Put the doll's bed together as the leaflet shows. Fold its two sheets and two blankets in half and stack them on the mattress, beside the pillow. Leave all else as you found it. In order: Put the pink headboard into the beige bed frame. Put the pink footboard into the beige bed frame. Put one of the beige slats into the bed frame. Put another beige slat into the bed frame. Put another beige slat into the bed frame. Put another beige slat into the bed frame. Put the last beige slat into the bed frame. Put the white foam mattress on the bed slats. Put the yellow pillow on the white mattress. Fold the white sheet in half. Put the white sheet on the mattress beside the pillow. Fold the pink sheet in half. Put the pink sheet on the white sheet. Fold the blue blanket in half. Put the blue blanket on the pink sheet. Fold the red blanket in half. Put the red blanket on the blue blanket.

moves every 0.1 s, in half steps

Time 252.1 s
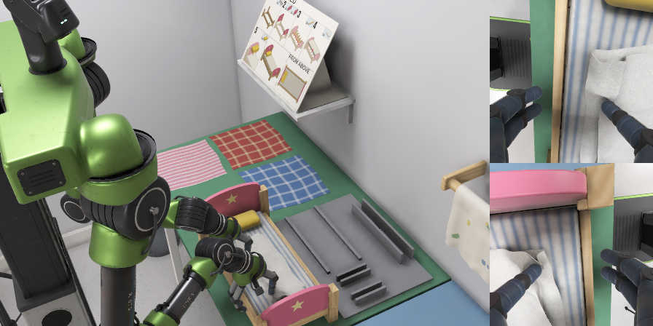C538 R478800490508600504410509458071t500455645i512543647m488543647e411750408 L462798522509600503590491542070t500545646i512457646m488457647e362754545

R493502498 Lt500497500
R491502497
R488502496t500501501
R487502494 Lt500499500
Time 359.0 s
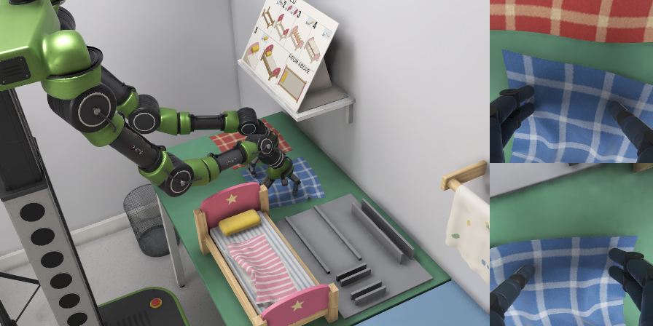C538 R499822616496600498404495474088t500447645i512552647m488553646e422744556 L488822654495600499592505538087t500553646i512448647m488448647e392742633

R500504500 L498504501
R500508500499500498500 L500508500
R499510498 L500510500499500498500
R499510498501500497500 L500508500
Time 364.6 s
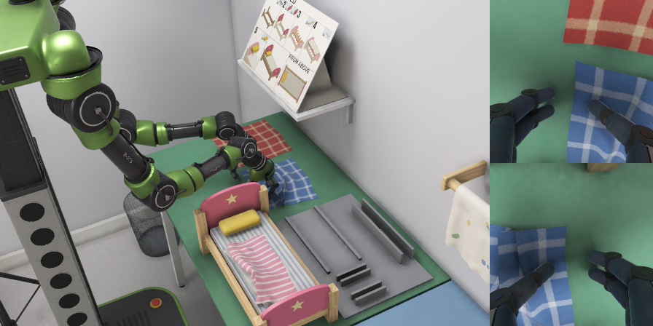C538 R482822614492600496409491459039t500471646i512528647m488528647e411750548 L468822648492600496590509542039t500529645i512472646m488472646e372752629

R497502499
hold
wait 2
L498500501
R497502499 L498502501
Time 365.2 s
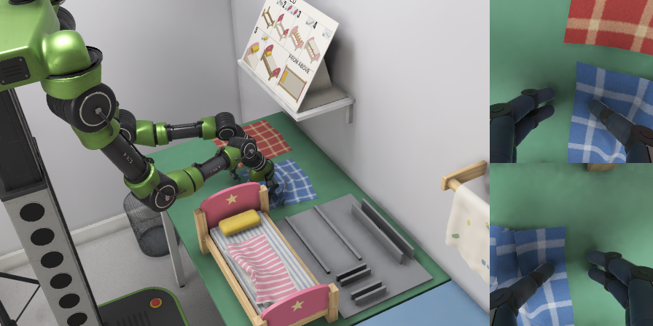C538 R482822614492600496409491459039t500471646i512528647m488528647e411750548 L468822648492600496590509542039t500529645i512472646m488472646e372752629

R497504499 L497506499
R497506499 L499508498
R497508499 L499508498
L497508499t500501500
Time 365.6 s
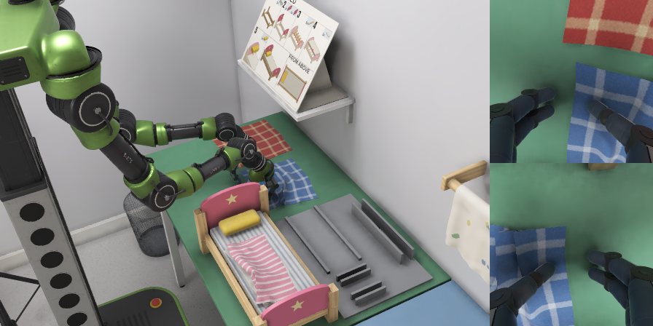C538 R482823614493600496409492459039t500472645i512528647m488528647e411750548 L468823648493600497590508542038t500528645i512472646m488472646e372752629

R497504499t500499500
L497504499t500502501
hold
R497504497 L495504497
R494504496 Lt500503501
R490504495t500498501 L492504496
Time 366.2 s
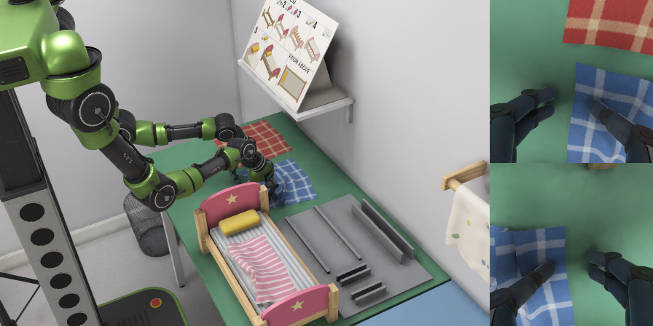C538 R482823614493600497409492459040t500471645i512528647m488528647e411751548 L468823648493600497590508542038t500528645i512472646m488472646e372752629

R487504494 L492504494t500503501
R487504492 L490502495t500503501
R485504492 L489504493
R482504491 L487504494
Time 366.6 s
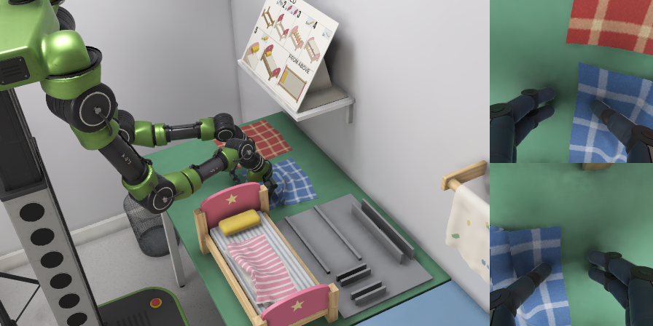C538 R481822614493600497409493459043t500468646i512528647m488528647e410751547 L467822647493600497590508542042t500531646i512472646m488472646e371752629

R482504489t500503499 L487504494
R482504489t500504499 L487504494t500499500
R482504489t500504499 L485504492t500497500
R482502489499500503500t500504500 L485504492
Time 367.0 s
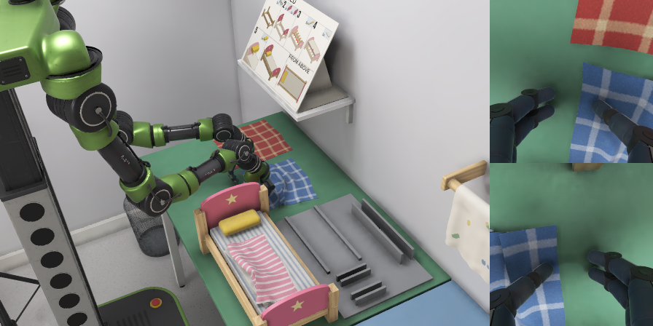C538 R478823612493600497409492459041t500469645i512528647m488528647e408752545 L466822647493600497590507542044t500534646i512472646m488472646e369753629

R480502490 L485504492t500495499
R480502490 L485504492t500494499
R482504491t500503500 L485504494t500493499
R482504491 L487502494
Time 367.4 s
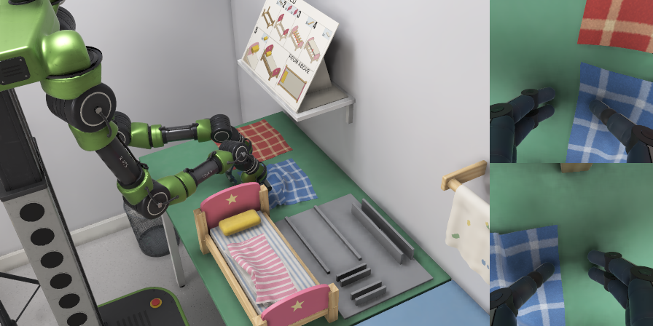C538 R476823611493600496409492459040t500471646i512528647m488528647e406753543 L464823646493600497591508542040t500530645i512472646m488472646e367753628

R482504491 L487504494
R482504491 Lt500497500
R485504492 L490504495t500497500
R487504494 L490504495
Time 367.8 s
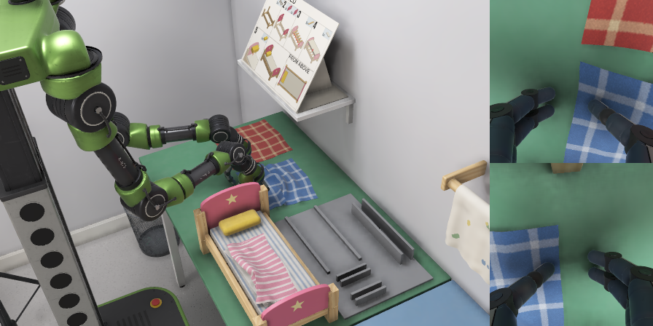C538 R474823610493600496409492459040t500471646i512528647m488528647e404753542 L463823645493600497591508542039t500529646i512472646m488472646e366753628

R490504495 L490504495
Rt500503499
R492504496
hold
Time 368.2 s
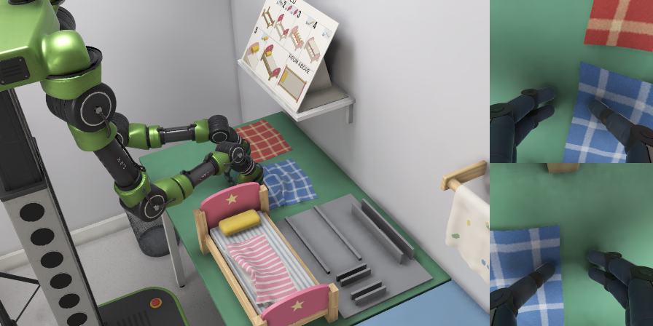C538 R473823610493600496409492459039t500472645i512528647m488528647e404754541 L463823645493600497591508542039t500529646i512472646m488472646e366754628

Rt500501500
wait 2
R497498497t500493500i500507500m500507500 L496500499t500505499i500493500m500493500
R499494498t500491500 L497496499t500506499
R504484501501498502500t500491500 L503486501t500507499i500494500
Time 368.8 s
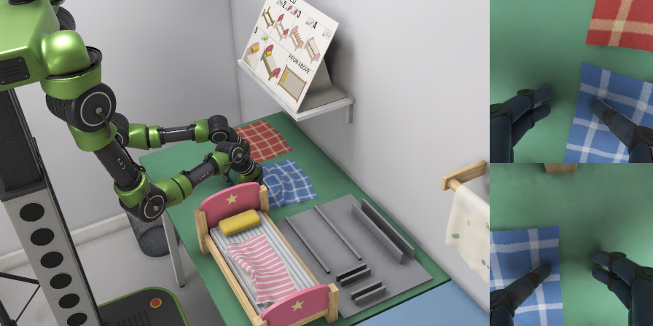C538 R473822610492600496409491459051t500466645i512533647m488533647e404754541 L462822645492600497590508542049t500533645i512467646m488467646e366754628

R511474503 L510476505t500506500
R521470506t500499500 L520470508t500503500
R530470509m500501500 L527470510t500500501
R540472512501500497500 L533472512
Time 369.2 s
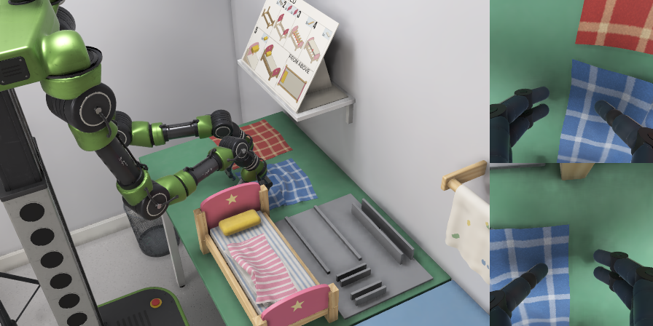C538 R477818611492600497410491458054t500463645i512535646m488534647e406753543 L466818646492600496590509542054t500537645i512465646m488466646e368753628

R545476515 L540474514501500497500
R549480513501500497500 L543478515
R549480515501500497500 L545480515
R549484515501500496500 L545486515501500497500
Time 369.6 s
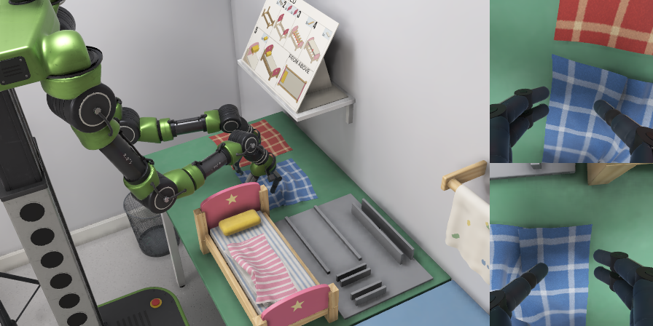C538 R485814614493600497410493458054t500463645i512535646m488535647e411751547 L473815649493600497591508542053t500536646i512465646m488466646e375751630

R552488517 L547488516503500495500
R552494517 L548494518
R552496517501500497500 L546496519
R547498516 L544498517501500497500
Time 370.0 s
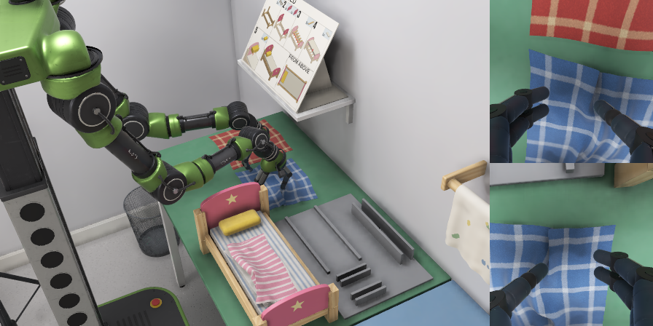C538 R493814616494600497410494458054t500463645i512535646m488535647e417747551 L481814652495600498591506542053t500536646i512465646m488466646e383747631

R543500515503500497500 L539500515
R531500511 L528500510
R520500508501500497500 L519500506
hold
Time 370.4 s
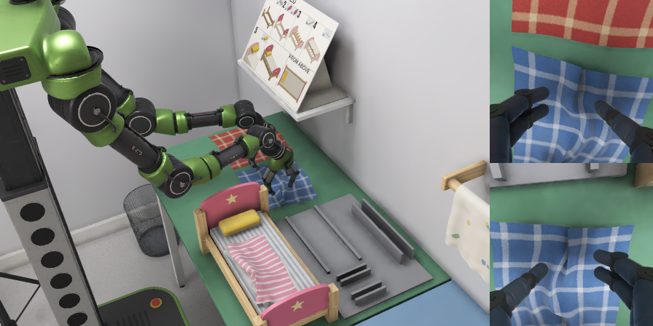C538 R500814618496600498409495458054t500463645i512535646m488535647e422745555 L487814654495600498591505542053t500536646i512465646m488466646e388744633

R503498501
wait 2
R499500498t500505500i500495500m500495500 L500500500t500495500i500505500m500504500
R499502498 L500502500501500497500
R501506497t500505500i500495500m500495500 L501504502t500495500i500505500m500504500
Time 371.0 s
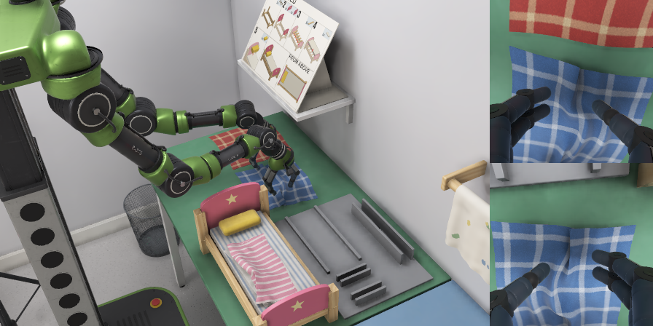C538 R500814618496600498409496458048t500467645i512532647m488532647e423744555 L487814654496600498591505542047t500533646i512468646m488468646e389744633

R501510497501500497500t500504500i500495500m500495500 L501508502501500497500t500495500i500505500m500504500
R503514497t500502500i500499500m500498500 L503512503501500497500t500497499i500502500m500501500
R503516497501500497500t500508499i500494499m500493499 L503514503501500496500t500491498i500506499m500506499
R503516497501500497500t500502500i500498500m500498500 L503516503t500498500i500501500m500501500
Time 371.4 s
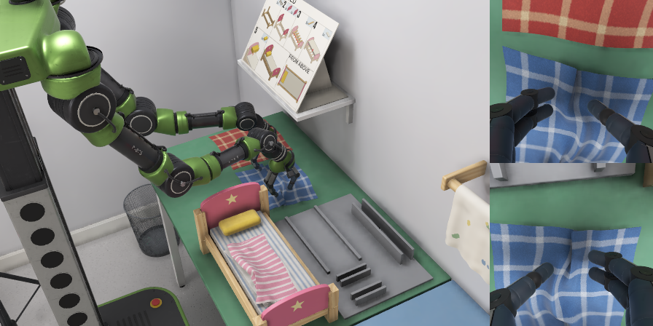C538 R501816618497600499409497458039t500471645i512528646m488527647e423744555 L488816655497600499591503542037t500527645i512473646m488472646e389744633

R501518497t500507499i500494499m500494499 L503516503t500494499i500504499m500504499
R501518497t500498500i500501500m500502500 L501518502t500503501i500499501m500500501
R499518498 L500518500
R500516500t500497501 L498518501t500504501
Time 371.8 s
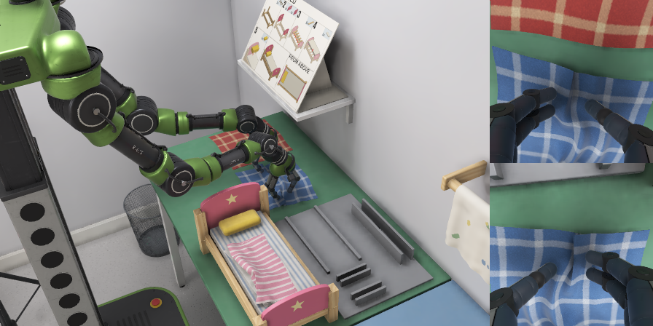C538 R502820618498600499409497458035t500473645i512525646m488526646e423744555 L488820655498600499591502542035t500526645i512474647m488473646e390743633

R500514500 L498514501
R498510501 L498510501
R497506499 L499506498
hold
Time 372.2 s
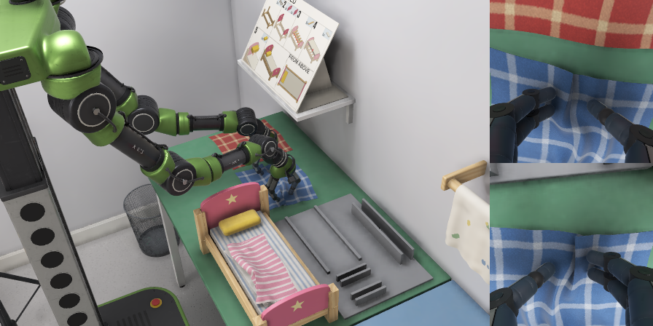C538 R502822618498600499409497458038t500472645i512526646m488527646e424743556 L489822655498600499591502542037t500528646i512473647m488473647e391743633

hold
hold
hold
R497502499 L498502501
R497506499 L498506501
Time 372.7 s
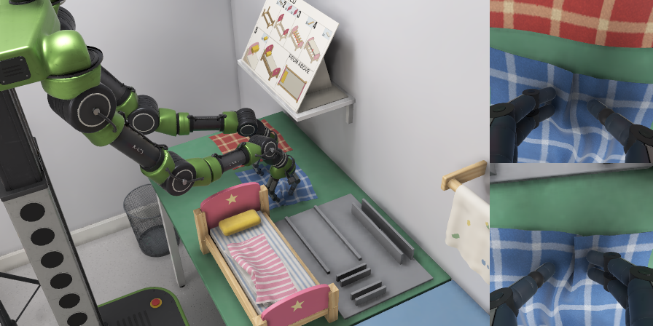C538 R502822618498600499409497458038t500472645i512526646m488527646e424743556 L489822655498600499591502542037t500528646i512473647m488473647e391743633

R498510501 L498510501
R500510500 L497510499
R497512499 L497510499t500501500
R497510499500500500500
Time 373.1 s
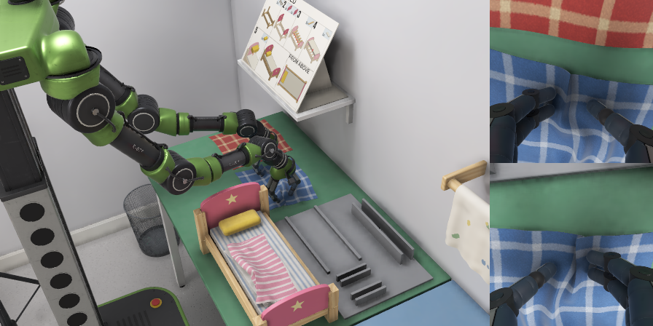C538 R502823618499600499409498458036t500473645i512527646m488527646e424743556 L489823655499600499591501542037t500527645i512473647m488473647e392742634

Rt500498501
R497508499 L497508499t500502501
Rt500497501
Ri500500501 L497506499
R495506497 Lt500503501
Rt500496501
hold
Rt500496501 Li500500499
Ri500501500 Lt500504501
hold
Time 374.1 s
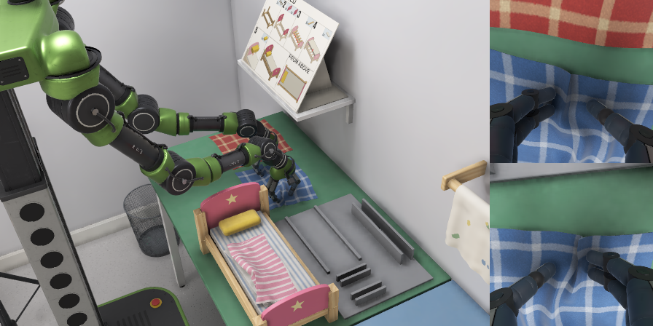C538 R502823618499600499409499458037t500473645i512526647m488527646e424743556 L489823655499600499591501542037t500527645i512473646m488473647e392742634

Ri500502500
Rt500496501 Li500500501
Rt500503501i500496500m500496500 Lt500497501i500504501m500505500
Lt500496501
Rt500504500i500495500m500496500 Lt500496500i500505500m500505500
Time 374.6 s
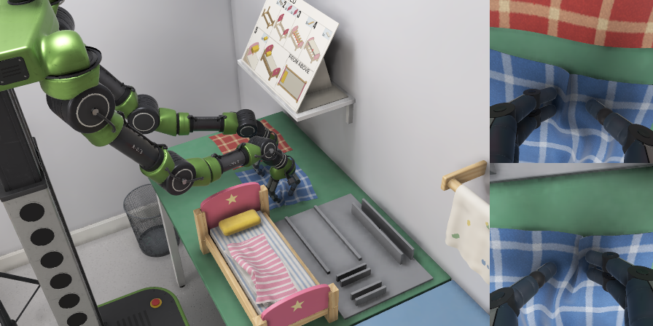C538 R502823618499600500409499458033t500474646i512524647m488525646e424743556 L489823655499600499591501542032t500525646i512475647m488476647e392742634

Rt500505500i500495500m500496500 Lt500494500i500506500m500505500
R495508497t500505500i500495500m500496500 Li500506500m500505500
Rt500501500i500495500m500496500 Lt500499500i500506500m500506500
Rt500499500i500495500m500496500 Li500506500m500506500
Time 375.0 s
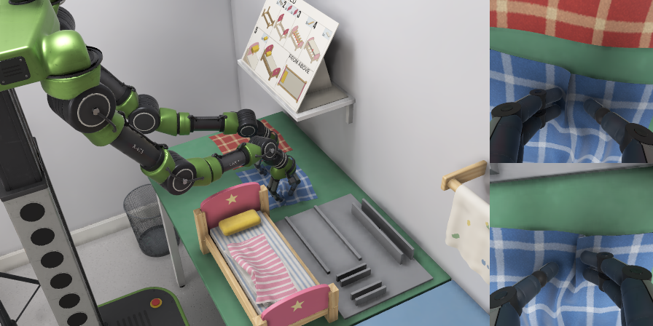C538 R502823618499600500409499458026t500476646i512519647m488520646e424743556 L489823656499600500591501542025t500524646i512481647m488482647e392742634

Rt500499500i500495500m500496500 Li500506500m500506500
Ri500495500m500496500 Li500506500m500506500
Ri500495500m500496500 Lt500499500i500507500m500506500
Ri500494500m500496500 Li500507499m500506499
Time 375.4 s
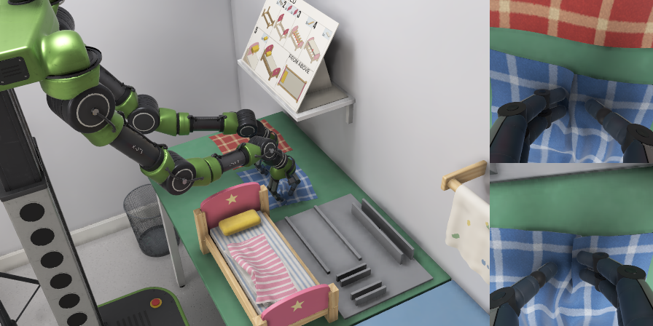C538 R502823618499600500409499458024t500474646i512515647m488516646e424743556 L489823655499600499591501542021t500525646i512485648m488488647e392742634

Rm500496500 Li500502499m500506500
Ri500498499m500496500 L497508499500500500500m500506500
Rt500501500m500495500 Lm500505500
Rm500495500 Li500501500m500502499
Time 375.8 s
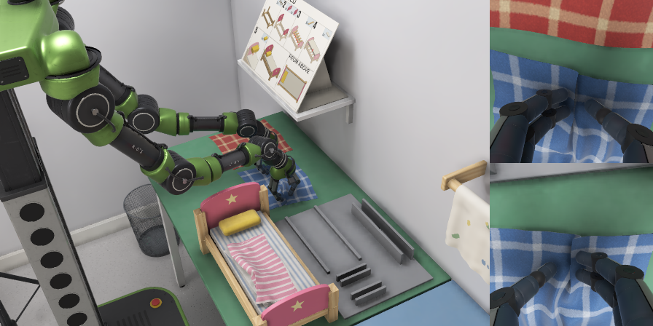C538 R502823618499600499409499458021t500474646i512513647m488511646e424743556 L489823655499600500591501542017t500525646i512488647m488493647e392742634

Rm500495500 Lt500491497i500507497m500508496
Rm500495500 Lt500482493i500513494m500514493
Rm500495500 Lt500476490i500517492m500517491
Rm500494500 Li500512495
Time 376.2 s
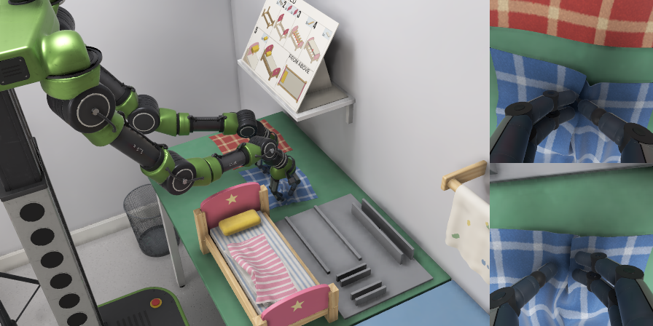C538 R502823618499600500409499458018t500474645i512513646m488507647e424743556 L489823655499600500591501542000t500512641i512499642m488500644e392742633

Rt500503499i500498499m500497498 Lt500487495i500508497m500513494
Rt500513496i500491497m500491495 Li500506498
Rt500521492i500485494m500485492 Li500506498m500511495
Rt500523491i500485493m500485492 Lt500490496i500507498m500512495
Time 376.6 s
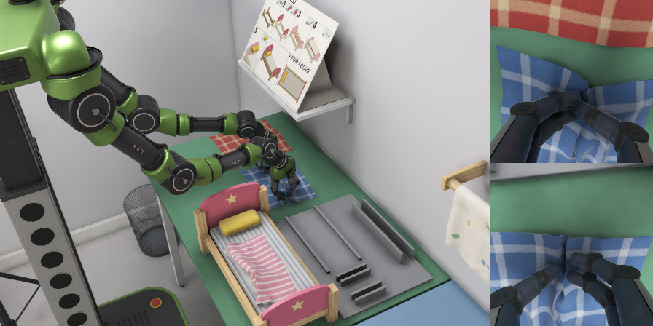C538 R502824618498600499409498458002t500483643i512505644m488499643e424743556 L489824655499600499591501542000t500509640i512502641m488503643e392742633

Ri500488494m500488494 Li500507497
Ri500491496 Lt500489495
Lt500488495i500508497m500512494
Rt500515494
Ri500491496m500488494 Lt500487494i500508496
Li500509496m500513494
R497500499m500487494 L497500499m500513493
R497498499t500516493 L497498499t500486494
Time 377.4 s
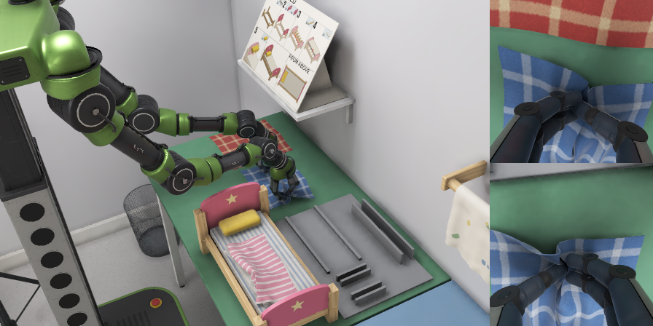C538 R502824618498600499409498458000t500484642i512502643m488499644e424743556 L489824655499600499591501542000t500509641i512503643m488504644e392742633

R497496499 L498496501i500509495
R497492499i500491496 L498492501
R497488499 L497486499t500486493
R497482499m500487493 L497482499
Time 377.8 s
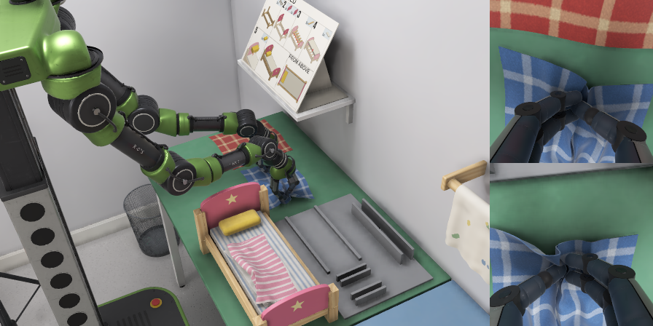C538 R502823618498600499409498458000t500485642i512502643m488499644e424743556 L489823655499600499591502542000t500508642i512503643m488504644e391743633

R497480499i500491496 L497478499
R497478499 L497478499
R500478500 L497478499
R500478500 L497480499
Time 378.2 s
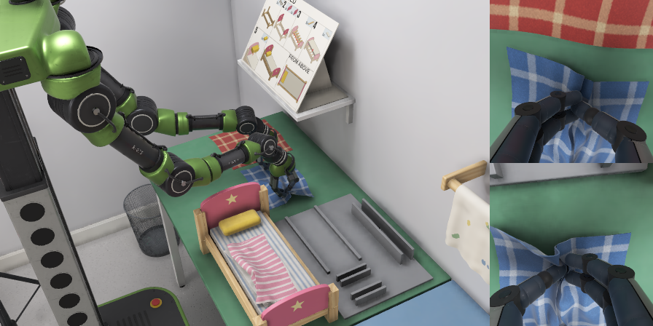C538 R502819618498600499409498458000t500485642i512501643m488499644e423744555 L488819655499600499591501542000t500508642i512503643m488504644e390743633

R500480500 L500480500
R499482498 L500482500
R497488499 L500486500m500510493
R497492499 Lm500509493
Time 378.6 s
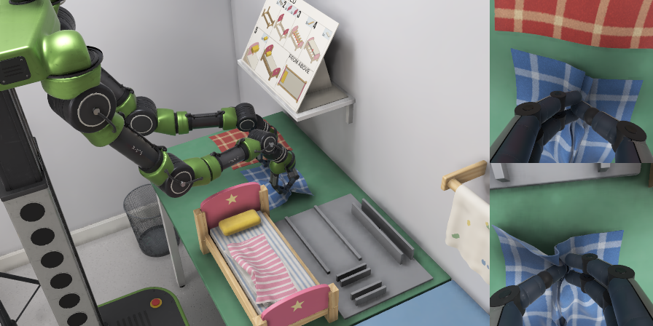C538 R502817618498600499409498458000t500485642i512501643m488499644e423744555 L489817655499600499591501542000t500508642i512503643m488504644e390744633

hold
L497498499
Lt500493497i500504498m500505497
Lt500499500i500501500m500500499
Lt500502500i500496501m500496500
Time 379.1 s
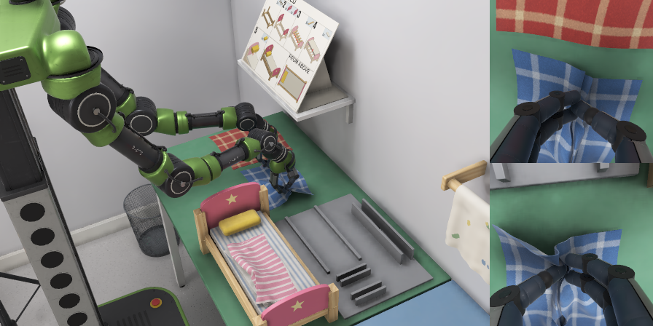C538 R502816618498600499409498458000t500485642i512501643m488499644e423744555 L489816655499600499591501542000t500509642i512502644m488501644e389744633

R497496499 Lt500512502i500484503m500484503
R497492499 L499494498t500521503i500476503m500475503
R497488499 L499492498t500522503i500473502m500472502
R498484501 L499490498i500479501m500480501
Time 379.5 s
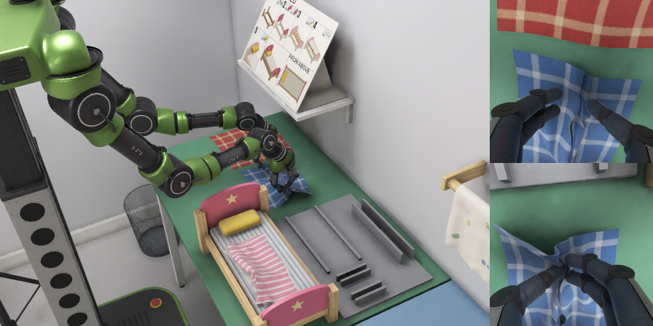C538 R502815618498600499409498458000t500485642i512501643m488499644e422744555 L489816655499600499591502542036t500529645i512477647m488476647e389744633

R498482501 L499490498t500506500m500489500
R498480501 L499488498501500497500
R497480499 L499488498i500499499
R497480499 L499488498
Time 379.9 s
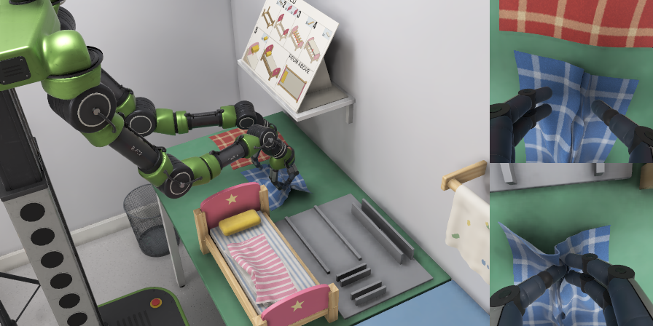C538 R502812618498600499409498458000t500485642i512501643m488499644e422745554 L489814655500600500591501542046t500533645i512469647m488469647e389744633

R497480499 L500488500t500499501
R498480501 L502488499
R498480501 L502488499
R498478501 L501488497
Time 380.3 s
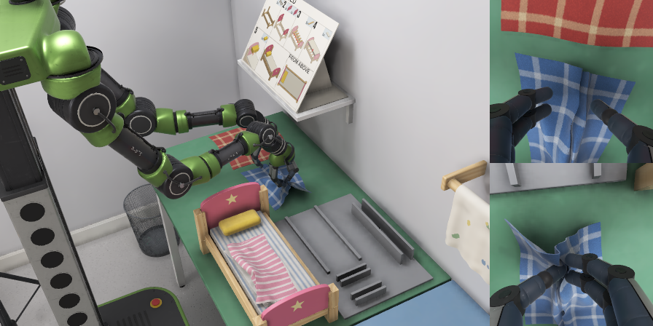C538 R502809618498600499409498458000t500485642i512501643m488499644e422745554 L489812655500600500591500542045t500532646i512470646m488469647e389744633

R498480501 L501488497
R498480501 L501488497
R498482501 L502490499
R498484501 L502492499
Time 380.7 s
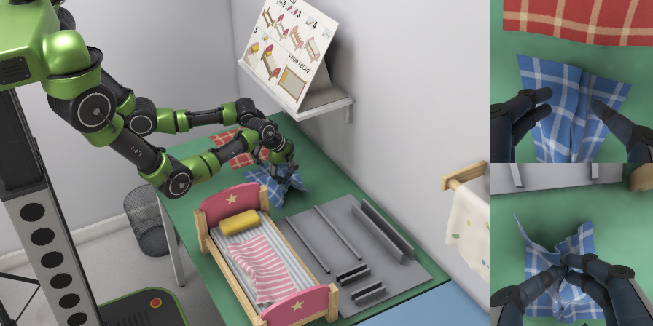C538 R501806619498600499409498458000t500485642i512501643m488499644e422745554 L490811655500600500591500542045t500532646i512470646m488469647e389744633

hold
R497492499 L499496498
hold
hold
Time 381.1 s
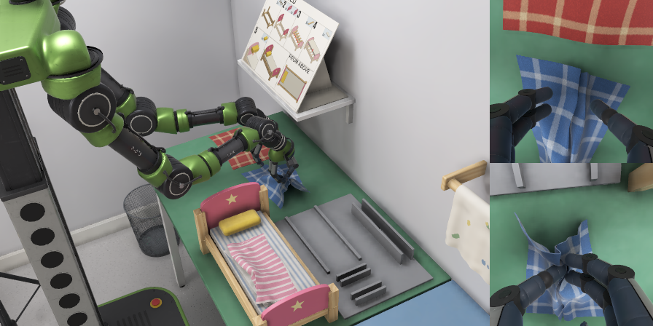C538 R501805619498600499409498458000t500485642i512501643m488499644e422745554 L490810655500600500591500542045t500532646i512470646m488469647e390744633

hold
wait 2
R500500500 L496498499t500498499m500501499
R500502500 L493498498t500494499i500503500m500504499
R502506499 L485500494t500498500m500503500
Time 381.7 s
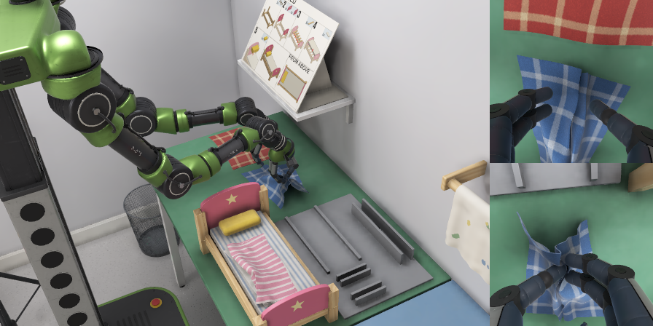C538 R502805619498600499409498458000t500485642i512501643m488499644e422745554 L490810655500600500591500542042t500530645i512470646m488470646e389744633

R504512499 L480502492499500503500t500496499m500503500
R506516498 L475506489t500501500m500501500
R508518497 L473506488499500503500
R508520497 L470506487499500503500
